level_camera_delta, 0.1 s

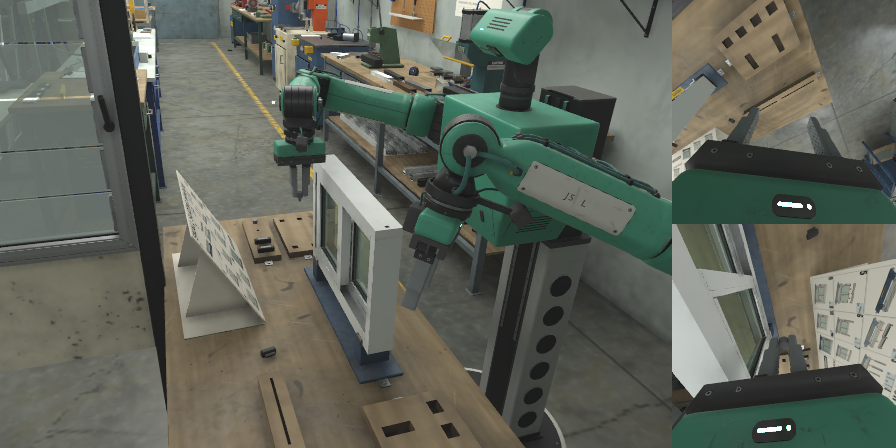R -75 466 1124, 0 100 0, -95 0 -30, 14. L 122 392 604, -23 97 -7, -38 -16 -91, 72. Base. Camera 1577, 1 44 90, 100 -2 0

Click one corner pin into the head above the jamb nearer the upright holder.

R523477454500500500494 L500500500 B500500500
